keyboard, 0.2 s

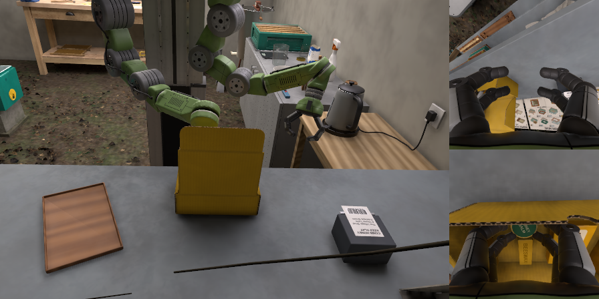R -30 653 805, 0 100 0, 100 0 5, 28, tips 19 -22 146, 18 22 146, -18 22 146, -18 -22 146. L 306 547 957, -22 87 -45, 90 0 -44, 46, tips 18 31 130, 18 -31 131, -18 -31 131, -18 31 131. Base. Camera 674, 3 54 84, 100 -6 0

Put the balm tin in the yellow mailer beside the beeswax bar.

R> f1 x15 thumb 0 -6 3 index 0 11 5 middle 0 10 5 ring 0 -11 4 L> x1
